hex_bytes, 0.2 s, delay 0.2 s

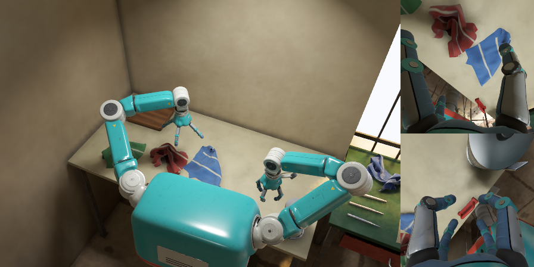R 279 1258 906, 1 100 0, -63 1 -78, 55, tips 0 -34 123, 34 0 123, 0 34 123, -34 0 123. L -81 1222 1219, 0 100 0, 36 0 93, 126, tips 0 73 123, 96 0 109, 0 -73 123, -96 0 109. Base. Camera 1460, 0 71 71, 100 0 0

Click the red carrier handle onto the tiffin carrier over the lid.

76388E8B17D38066548EE800800800800800800800800800800800800800800800800800800000800800800800800800800800800800800800800800800
